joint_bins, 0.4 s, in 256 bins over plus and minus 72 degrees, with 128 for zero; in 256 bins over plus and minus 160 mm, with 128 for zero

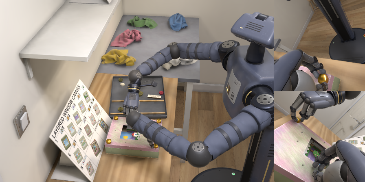R joints 70 42 -80 87 113 -44 -51, 566 -77 85, 7 26 -96, 21 94 27, 3, tips 15 39 124, 24 56 125, 6 56 126, -10 40 66, -21 39 60. L joints 76 29 -81 79 114 -94 -98, 479 104 85, 1 -1 -100, 85 52 0, 16, tips 16 -31 124, 25 -62 125, 6 -61 124, -10 -43 56, -22 -42 51. Torso joints 659. Base. Camera 624 1170 1165, -5 -81 -59, -100 7 -2

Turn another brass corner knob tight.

128 128 128 128 128 128 128 63 129 127 129 128 128 128 128 128 128 128 128 128 128 128 128 128 127 128 127 128 127 126 2 128 128 128 128 128 128 128 128 128 128 128 128 128 128 128 128 128 128 128
